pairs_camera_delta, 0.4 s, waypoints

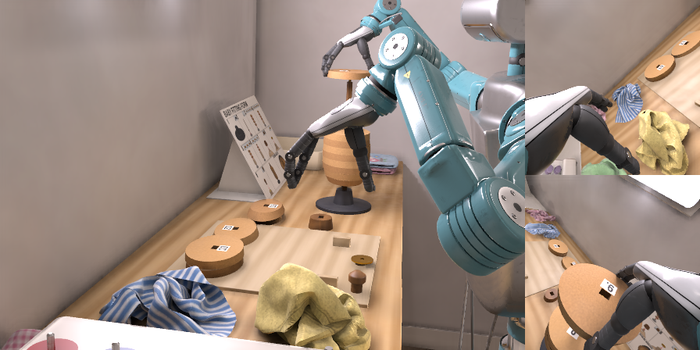R 240 -280 1721, -5 100 3, -99 -4 -15, 96, tips 15 -18 120, 21 114 120, 4 110 123. L 107 10 969, -2 97 24, 98 7 -21, 96, tips 15 12 123, 21 -106 124, 4 -106 125. Base. Camera 1289, 2 -97 -24

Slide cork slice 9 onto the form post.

R: position x=+0 y=+4 z=+1 thumb thumb_x=+0 thumb_y=+17 thumb_z=+4 index index_x=-1 index_y=-16 index_z=+5 middle middle_x=+0 middle_y=-7 middle_z=+1
